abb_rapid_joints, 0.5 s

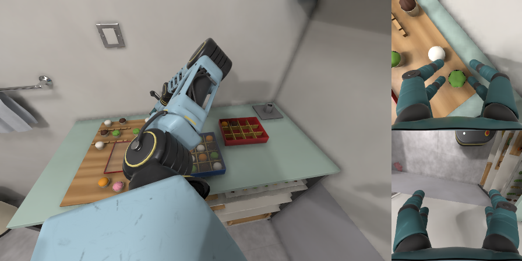R joints 112 46 -97 96 -74 97 139, 484 -204 244, 0 0 -100, 0 100 0, 112, tips 19 -66 131, 19 66 131, -19 66 131, -19 -66 131. L joints 117 40 116 88 33 21 -48, 106 759 52, -35 42 -84, 77 64 0, 44, tips 19 30 131, 19 -30 131, -19 -30 131, -19 30 131. Torso joints 675. Base. Head 70 44. Camera 82 78 559, 25 67 -70, 94 -35 0
T_ROB_R: MoveAbsJ [111.7,46.5,-96.8,95.8,-74.2,97.5,139.5], vmax, fine, tool0;
T_ROB_R: g_MoveTo 111.7;
T_ROB_R: Set_thumb [18.6,-65.8,131.2];
T_ROB_R: Set_index [18.6,65.7,131.2];
T_ROB_R: Set_middle [-18.6,65.7,131.2];
T_ROB_R: Set_ring [-18.6,-65.7,131.2];
T_ROB_L: MoveAbsJ [117.2,39.9,116.0,87.8,32.8,20.9,-48.3], vmax, fine, tool0;
T_ROB_L: g_MoveTo 44.4;
T_ROB_L: Set_thumb [18.6,30.3,131.1];
T_ROB_L: Set_index [18.6,-30.4,131.1];
T_ROB_L: Set_middle [-18.6,-30.2,130.9];
T_ROB_L: Set_ring [-18.6,30.0,130.7];
Set_torso [675.4];
Set_base [0.0,0.0,0.0];
Set_head [69.6,44.2];

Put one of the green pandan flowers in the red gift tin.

T_ROB_R: MoveAbsJ [111.7,46.4,-96.8,95.8,-74.2,97.5,139.5], vmax, fine, tool0;
T_ROB_L: MoveAbsJ [116.9,40.0,116.3,87.5,32.9,20.9,-48.1], vmax, fine, tool0;
T_ROB_L: g_MoveTo 17.2;
T_ROB_L: Set_thumb [18.6,16.9,131.1];
T_ROB_L: Set_index [18.6,-17.0,130.2];
T_ROB_L: Set_middle [-18.6,-18.3,130.7];
T_ROB_L: Set_ring [-18.6,20.1,130.9];
Set_base [0.1,0.0,0.0];
Set_head [69.5,44.2];
